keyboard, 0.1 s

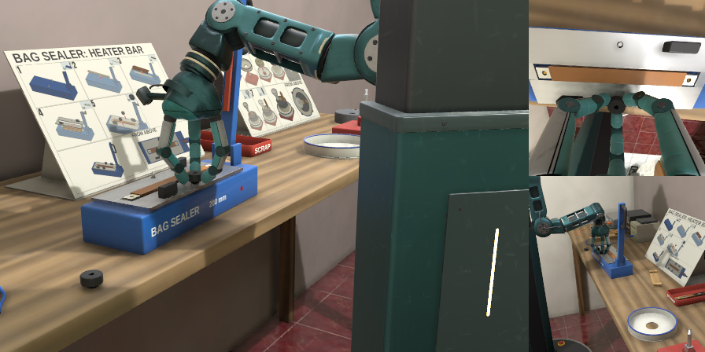R -111 242 924, 0 100 0, 82 0 58, 23, tips 0 -20 152, 16 9 152, -17 10 151. Base. Camera 326, 0 26 97, 100 0 0

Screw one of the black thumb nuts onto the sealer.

> r1 e11 x16 index -2 -1 0
